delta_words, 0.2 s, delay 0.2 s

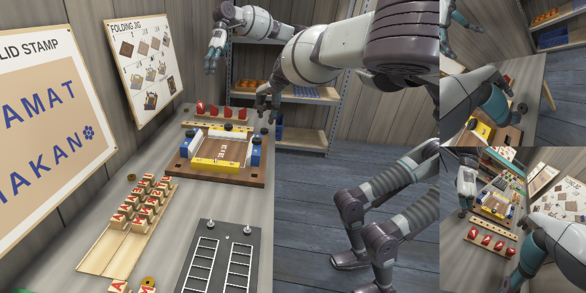R -1 269 1170, 0 100 -1, -35 -1 -94, 119, tips 22 -35 139, 30 150 140, 6 151 141. L 191 402 946, 0 100 0, 47 0 -88, 27, tips 22 -25 153, 22 -90 155, 9 -54 93. Camera 479, 1 50 87, 100 -1 0

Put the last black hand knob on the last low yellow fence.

R left 1 down 1 near 1 tipaway 0t500500500i500500500m500500500 L right 4 down 26 away 2 ccw 3 open 1t500500500i500500499m499500499
